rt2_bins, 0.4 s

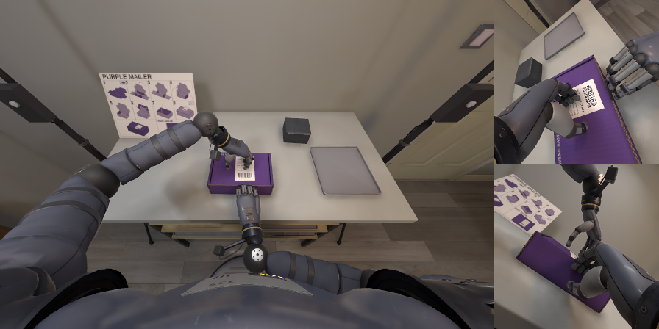R 387 22 350, 74 11 -66, 65 10 75, 25, tips 15 27 124, 21 66 125, 4 67 125, -13 67 122, -27 69 109. L 488 37 393, -6 12 -99, -18 98 12, 49, tips 15 -16 125, 21 -77 125, 3 -81 126, -12 -78 122, -28 -81 109. Base. Head 0 54. Camera 121 0 920, 58 0 -81, 0 -100 0

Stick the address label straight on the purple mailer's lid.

0 128 128 128 128 128 128 188 128 128 128 128 128 128 128 128 128 128 128 128 128 128 128 101 129 136 128 128 128 124 128 128 128 128 128 128 128 129 127 128 128 128 128 128 128 128 128 128 128 128
